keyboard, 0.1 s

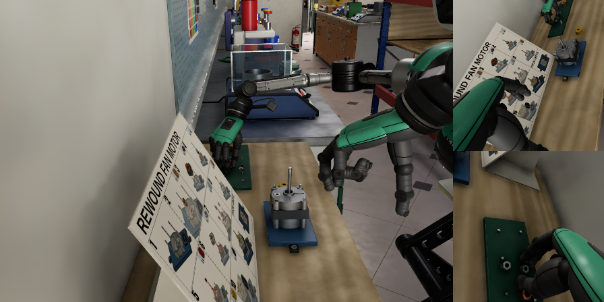R -5 478 1025, 0 100 0, -60 0 -80, 18, tips 14 30 125, 24 63 126, 6 63 125, -10 40 66, -21 39 60. L 182 267 476, -1 100 1, 69 1 -72, 86, tips 15 4 124, 24 -97 125, 6 -97 125, -10 -40 66, -22 -39 59. Base. Camera 1363, -1 39 92, 100 3 0

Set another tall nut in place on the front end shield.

R> x2 thumb 0 2 0 index 0 -3 0 middle 0 -3 0
